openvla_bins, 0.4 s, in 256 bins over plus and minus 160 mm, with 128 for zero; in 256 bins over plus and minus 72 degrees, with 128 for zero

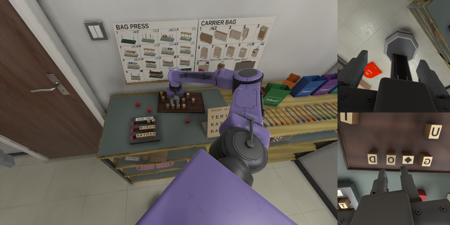R 37 -62 838, 0 63 77, 98 -17 14, 27. L -394 135 259, 0 63 78, 69 -56 45, 94. Head -46 51. Camera 692, 0 -63 -78

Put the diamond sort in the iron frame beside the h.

140 124 139 127 134 136 73 128 128 128 128 128 128 255 128 128
